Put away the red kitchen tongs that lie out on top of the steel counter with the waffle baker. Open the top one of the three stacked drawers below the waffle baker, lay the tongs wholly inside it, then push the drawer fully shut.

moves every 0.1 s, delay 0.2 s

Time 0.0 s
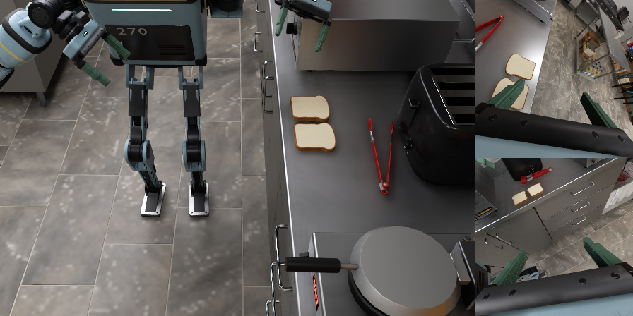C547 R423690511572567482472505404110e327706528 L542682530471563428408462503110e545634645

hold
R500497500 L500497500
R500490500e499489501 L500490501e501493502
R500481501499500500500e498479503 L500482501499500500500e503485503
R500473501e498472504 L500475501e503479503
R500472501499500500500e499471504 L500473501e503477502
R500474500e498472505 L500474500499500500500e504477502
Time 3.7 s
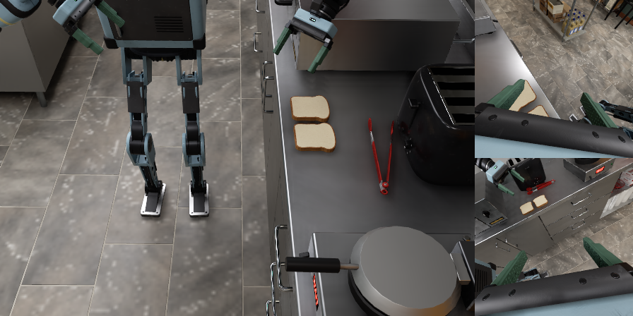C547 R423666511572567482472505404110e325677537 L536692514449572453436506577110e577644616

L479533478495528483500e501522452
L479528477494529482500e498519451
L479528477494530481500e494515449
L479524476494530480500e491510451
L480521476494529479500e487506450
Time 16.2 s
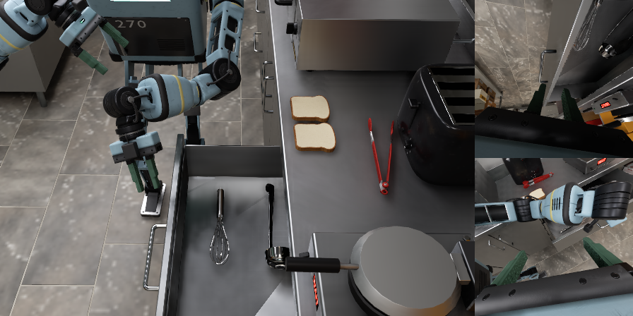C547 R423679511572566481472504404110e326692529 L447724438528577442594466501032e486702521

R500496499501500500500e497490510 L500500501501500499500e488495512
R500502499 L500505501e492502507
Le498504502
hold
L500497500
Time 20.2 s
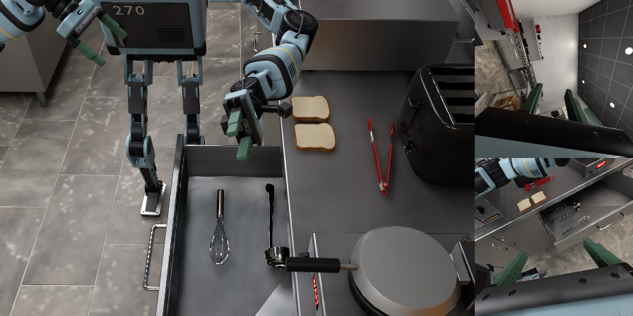C547 R423675511572567482472505404110e325687533 L501659408484477404458413527044e543672532

L521509506503503482500
L523513507504502482500
L525514508505502482500
L527514509505502481503
L529517510506502481500
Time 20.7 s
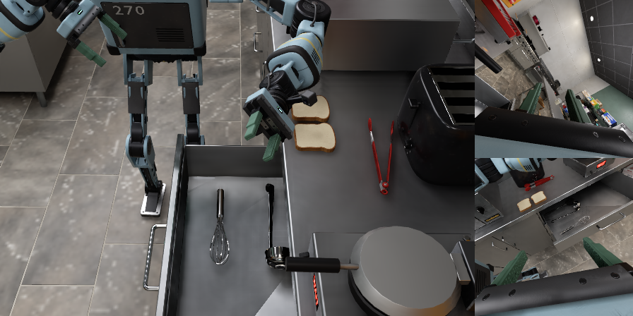C547 R423675511572567482472505404110e325687533 L513664412474490404432431525048e552667539

L531518511507501482500
L533520513507501483500
L535521515508501483503
L537522516509501483500
L538522518509501483500
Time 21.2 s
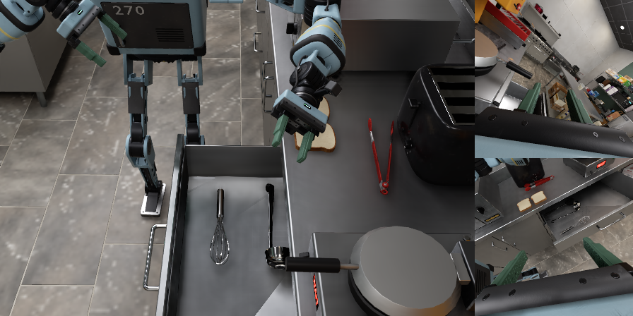C547 R423675511572567482472505404110e325688533 L530674418471511405413455521054e560660547

L540525521510500483500
L542525523511500484500
L543524525512500485500
L544526527512500485500
L544525530512499485500
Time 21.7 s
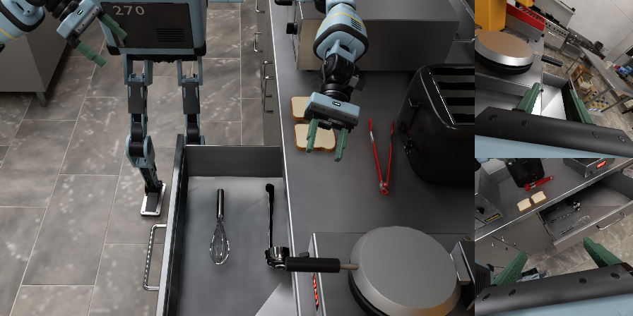C547 R423675511572567482472505404110e325687533 L551687430478537410403481516054e566654557

L544525532512499486500
L542524533513499488500
L542525535514499489500
L540524537513499489500
L539523538513499490500e508508519
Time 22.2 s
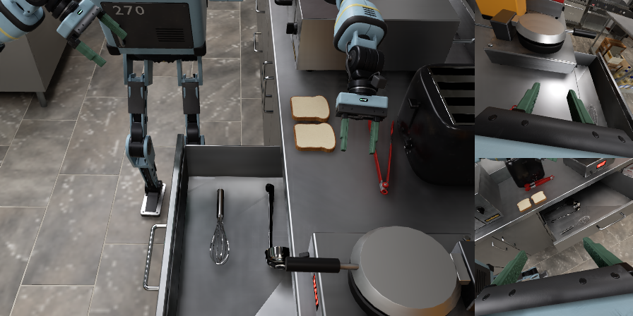C547 R423675511572567482472505404110e325687533 L574700447492560421401502512054e571654567

L537521538513499491500
L534520538513499492500
L526515531510499494500
L518511523507499496500
L510506513504499498500
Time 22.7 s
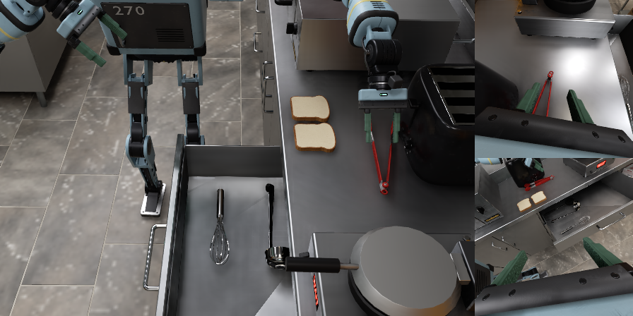C547 R423675511572567482472505404110e325688533 L594712467504577437402516513054e575657577

L503502504502500499500
R500500500 L502501501
hold
hold
L501506498
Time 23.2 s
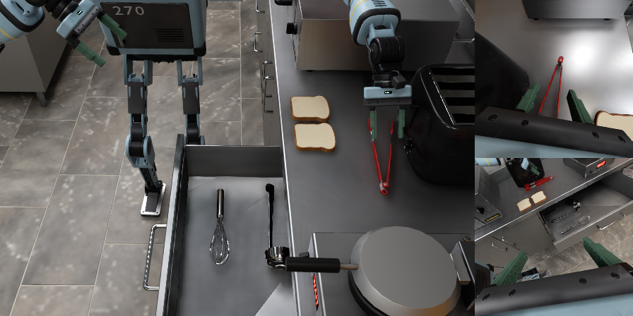C547 R423675511572567482472505404110e325688533 L598714472508581441403519513054e575658578

L501514496
L501524491
L502533487500501501500
L503535486
L504531488500502501500
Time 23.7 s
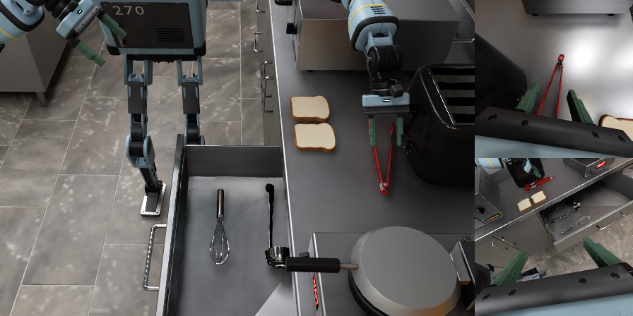C547 R423675511572567482472504404110e325688533 L598723469508581441403519513054e574659573

L503524491
L499517494499501501484
L498509497
L500505499500500500500
hold
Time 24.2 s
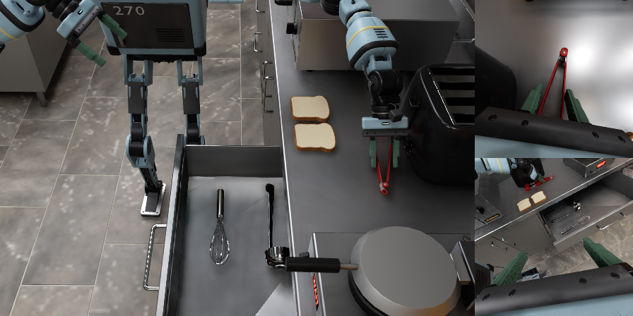C547 R423675511572567482472505404110e325687533 L599734465506580441403518514039e571663565

L500503500
hold
L500502500500500500490
L500502500500500500490
L500502500500500499490
L501502500500500499490
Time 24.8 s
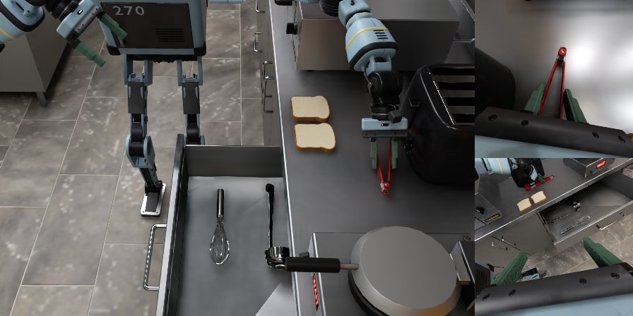C547 R423675511572567482472505404110e325688533 L599735465506580441403518514030e571663565

L501502500501500500490
L501501500501500500479
hold
hold
L500498500
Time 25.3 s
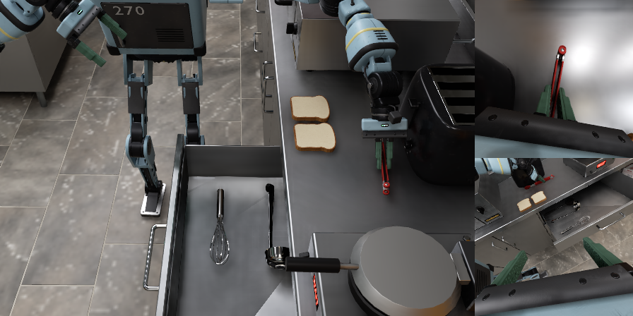C547 R423675511572567482472505404110e325688533 L599735465506581441403518515013e570663565

L500491500500500500500
L500482500
L499472500
L500469500e502486506
L500474500
L501480500
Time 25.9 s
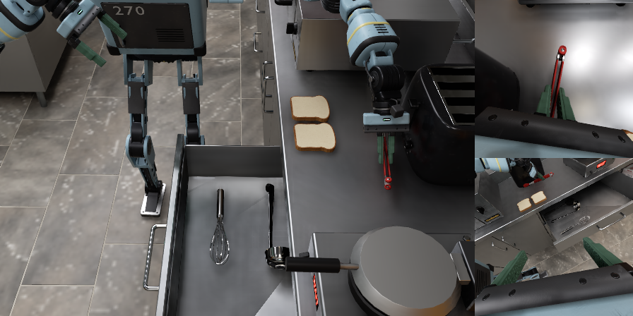C547 R423675511572567482472505404110e325687533 L599726465506580441403518514013e572659568

hold
L503495502
hold
L502498501
L499500499
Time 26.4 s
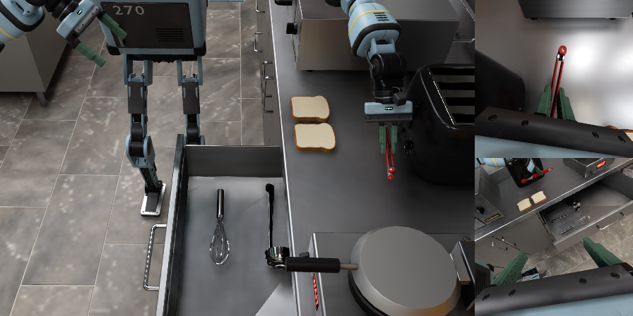C547 R423675510572567482472505404110e325687533 L598721464507580441403519513013e572658569

L491503495500500502500
L480508488501499503500
L468511481501498504500
L460510477502498504500e490503479
L456509476502498505500e488503477
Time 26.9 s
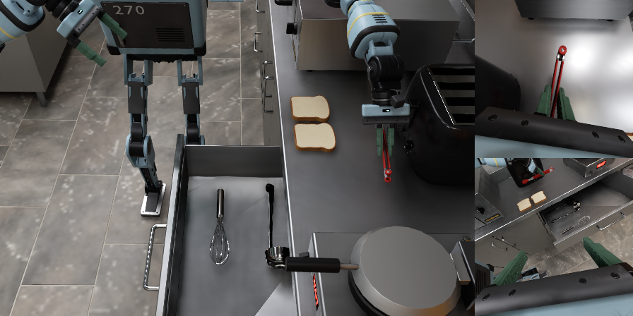C547 R424675511572567482472505404110e325687533 L593723461506581441402516512013e570658564

L453508477502498505500e486498476
L451505478501498504500
L449503479501497503500
L450502482501497502500e486498481
L450501484501497502500
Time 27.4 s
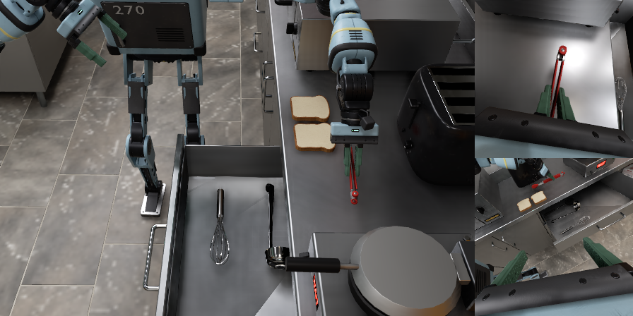C547 R423675511572567482472505404110e325687533 L568727448501582443401507508013e563657551

L449501487501497502500
L448501489501497502500
L448506493501497502500
L450512497500497502500e485504484
L453520504500497502500e488509488
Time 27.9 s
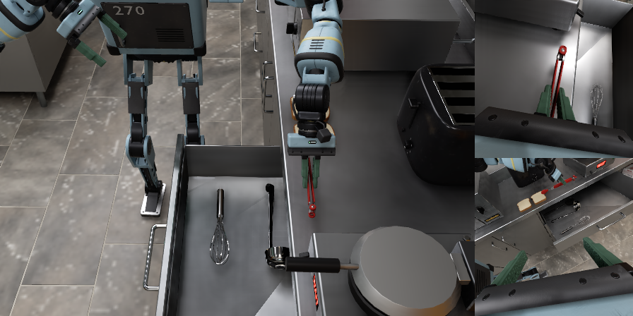C547 R423675511572567482472505404110e325687533 L541728441502583444400504503013e554655541

L457527510499497502500
L463532515
L470539518500499501500
L477544516500499501500
L482548513499499501500
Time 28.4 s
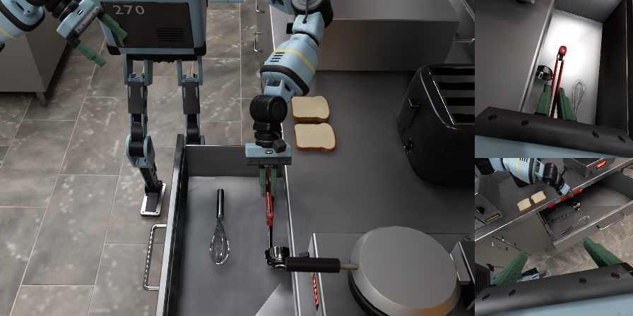C547 R423675511572567482472505404110e325687533 L518742445502582444400501498013e549662536

L487550510499499501500e489529494
L491551507e486530493
L494551505e484533495
L496548504e484533497
L498540502e484528498
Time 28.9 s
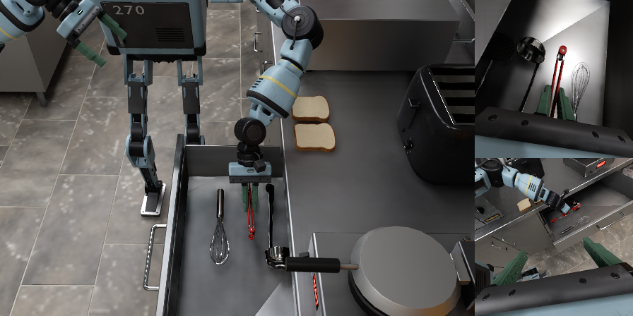C547 R423675511572567482471505404110e325687533 L510769450501582443400500497013e542678533

L499532502e487522499
L500519500e491514499
L500512501e495509499
Le498503500
hold
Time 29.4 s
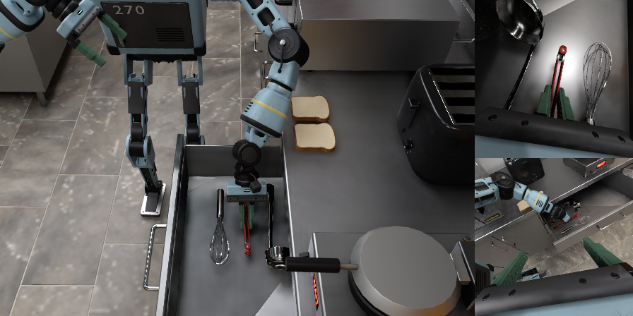C547 R423675511572567482472505404110e325687533 L509786451501582443400500497013e536689532

L500499500500499500500
hold
hold
L499500500500500500540
L499499500500500500540
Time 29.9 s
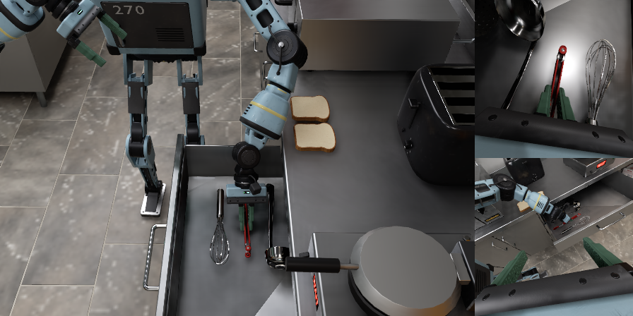C547 R423675511572567482472505404110e325687533 L509787451502582443400500496013e536689532

L499492502500500500540
L499481503
L498468504e516477502
L497458505500498500500e518471502
L495452506500496500500e517470503
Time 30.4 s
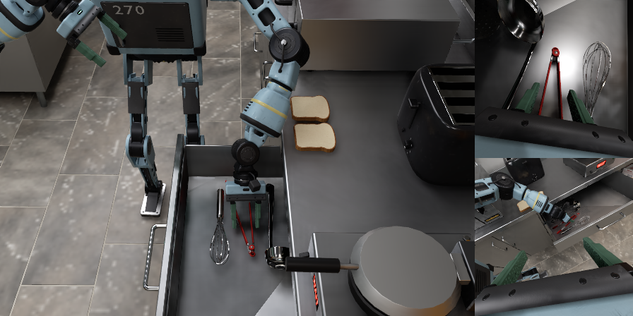C547 R423675511572567482472505404110e325687533 L508781452502582442400500496056e540684533

L492450506500495500496e513472503
L486450505499491499500e505475499
L480455504499488499484e496480494
L475466502499485499500e484488487
L473476500499482498473
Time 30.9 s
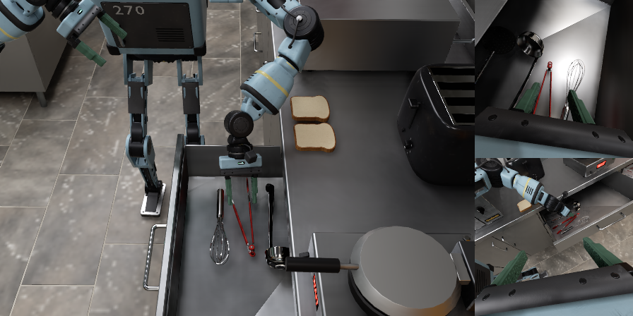C547 R424675511572567482472505404110e325688533 L503756455509581442401500485056e545670533

L471487500499481498500
L470491500498482498469
L469493501498482498500
L467493503499482498496
L465493506499482498500e455503484
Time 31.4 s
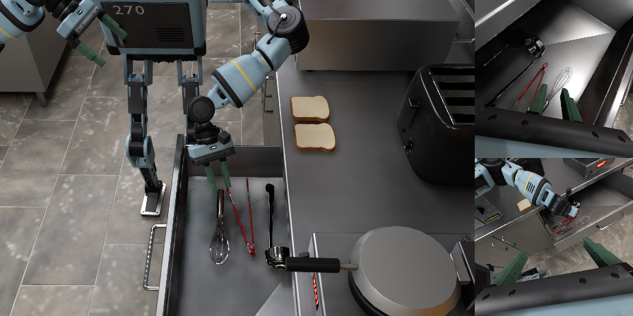C547 R423675511572567482472505404110e325687533 L488745455530578445411502454018e528670523

L463493509499482498500e453502487
L461492511499482499500
L458492514499482499500
L456494517499482499500
L455496518499482499500
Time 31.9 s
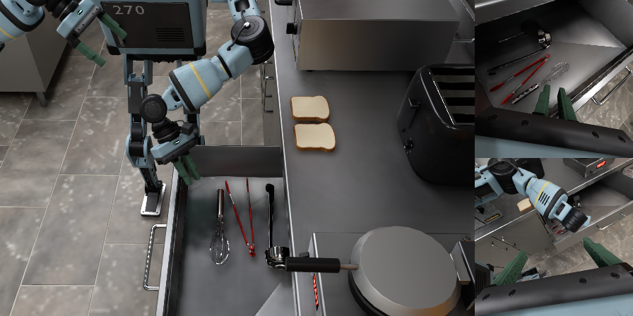C547 R423675511572567482472505404110e325687533 L468741459548576457431502427016e503673517

L457506519499482499500
L462519519500483499500
L476532514500488499500
L489540508499493499500
L499535504499497500500
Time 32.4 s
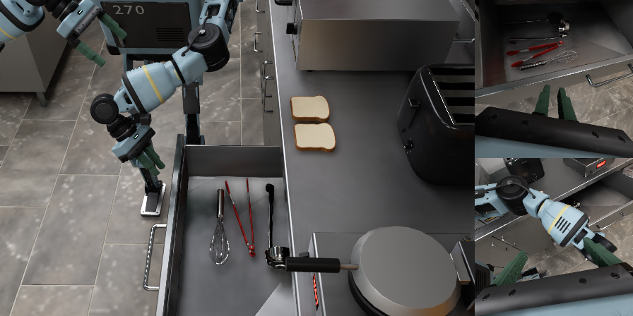C547 R423675511572567482472505404110e325687533 L446745469561575474458502409016e475682521

L502524501500499500500
L502512500
hold
hold
hold
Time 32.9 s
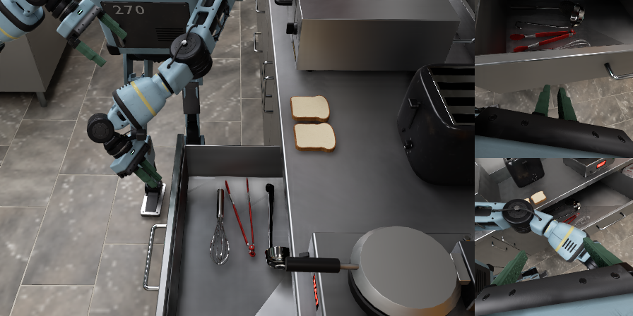C547 R423675511572567482472505404110e325687533 L446758471563574477463502407016e470689524

L506501500
L511501500
L516502499
L518502500
L522502500
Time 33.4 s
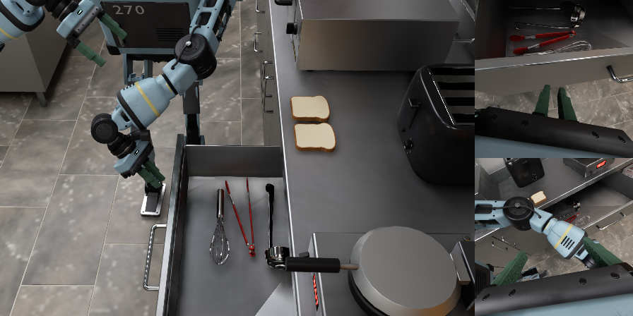C547 R423675511572567482472505404110e325687533 L450759470562574476462502407016e475689523

L526501500
L534500499
L544501499
L549501499
L550501499
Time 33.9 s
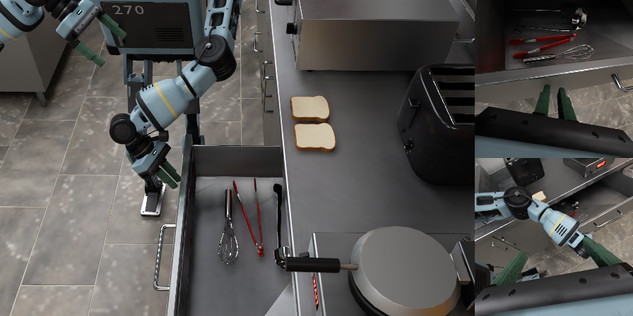C547 R423675511572567482472505404110e325687533 L464759471562575476462502407016e491687520

L551501499
L551501499e543491503
L552501499e541490505
L552501499e539492508
L551501499e538493510
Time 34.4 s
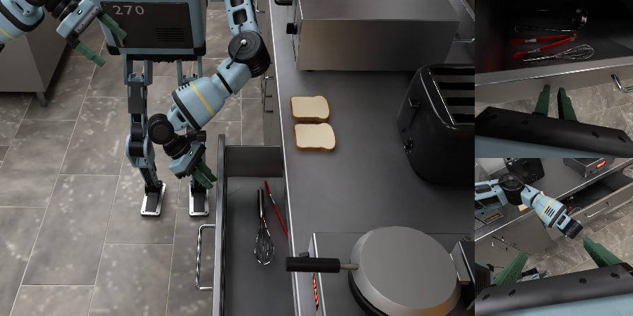C547 R423675511572567482472505404110e325688533 L490759471562575476462502407016e514683521

L551501499499500500500e536493511
L551501499
L551501500
L549501500
L545501500
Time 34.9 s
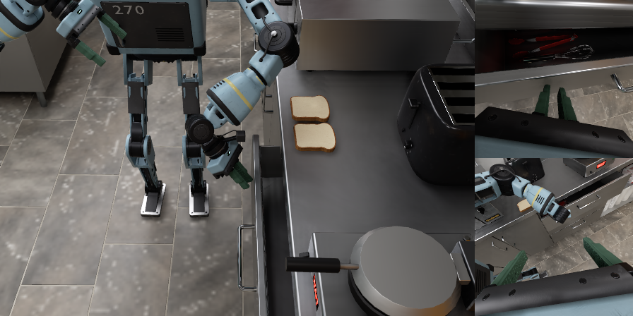C547 R423675511572567482472505404110e325687533 L515759471562575476462501407016e532680527

L538501500
L530501500
L523501500
L518501500e506496503
L511501500
